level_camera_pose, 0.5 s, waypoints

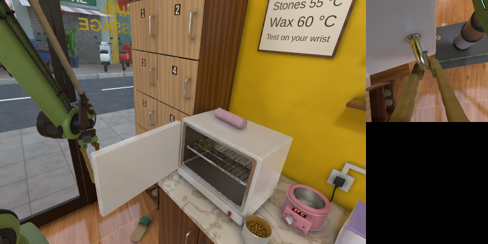R -286 494 551, 29 91 -31, -74 1 -67, 10. Camera 1486, 3 40 91, 100 -7 0
R428624388529591469426501433010

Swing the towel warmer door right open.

R411624413531591473433501425000
